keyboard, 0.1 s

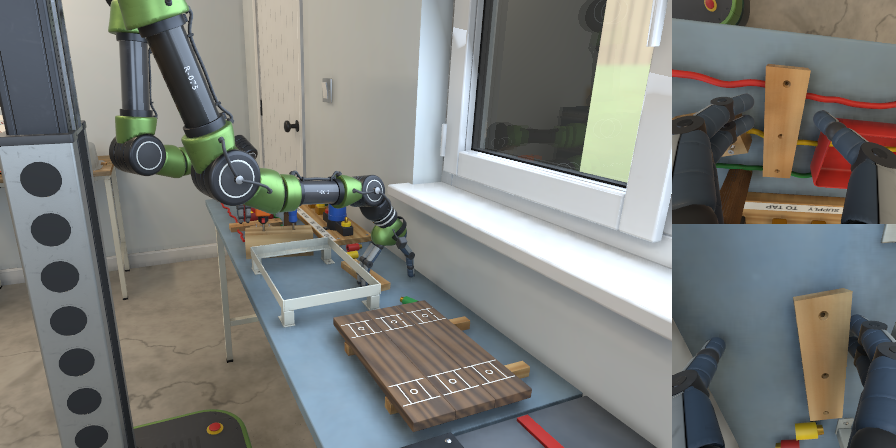R 128 493 1093, -1 100 0, -92 -1 -38, 120, tips 0 -69 146, 12 68 147, -12 69 147. L -312 462 1510, 0 100 0, -36 0 93, 58, tips 0 38 146, 12 -37 147, -12 -37 147. Base. Camera 511, 0 31 95, 100 0 0

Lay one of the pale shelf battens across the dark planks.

R> x8 thumb 0 1 0 L> x1
